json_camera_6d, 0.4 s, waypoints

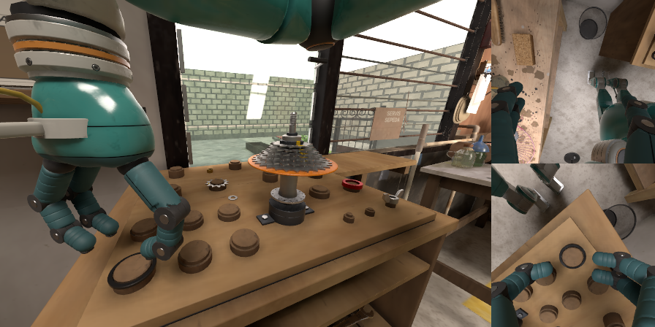R -119 82 165, 0 96 27, -97 -7 24, 46, tips 0 -33 132, 12 30 131, -12 30 130. L -419 -147 -147, 0 96 27, 87 -14 48, 126, tips 0 75 145, 12 -74 147, -12 -74 147. Base. Head -30 16. Camera 180, 0 -96 -27
{"right": {"position": [-0.119, 0.082, 0.165], "rotation": [-0.246, 0.261, -0.933, -0.969, -0.071, 0.236], "gripper": 0.046, "thumb": [0.000, -0.033, 0.132], "index": [0.012, 0.030, 0.131], "middle": [-0.012, 0.030, 0.130]}, "left": {"position": [-0.419, -0.147, -0.147], "rotation": [-0.498, -0.237, 0.834, 0.867, -0.136, 0.479], "gripper": 0.126, "thumb": [0.000, 0.075, 0.145], "index": [0.012, -0.074, 0.147], "middle": [-0.012, -0.074, 0.147]}, "base": [0.000, 0.000, 0.000], "head": [-0.522, 0.277]}

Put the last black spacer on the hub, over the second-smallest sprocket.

{"right": {"position": [-0.116, 0.114, 0.178], "rotation": [-0.353, 0.252, -0.901, -0.936, -0.098, 0.339], "gripper": 0.047, "thumb": [0.000, -0.032, 0.130], "index": [0.012, 0.032, 0.131], "middle": [-0.012, 0.031, 0.131]}, "left": {"position": [-0.419, -0.147, -0.147], "rotation": [-0.498, -0.237, 0.834, 0.867, -0.135, 0.479], "gripper": 0.126, "thumb": [0.000, 0.075, 0.145], "index": [0.012, -0.074, 0.147], "middle": [-0.012, -0.074, 0.147]}, "base": [0.000, 0.000, 0.000], "head": [-0.521, 0.277]}
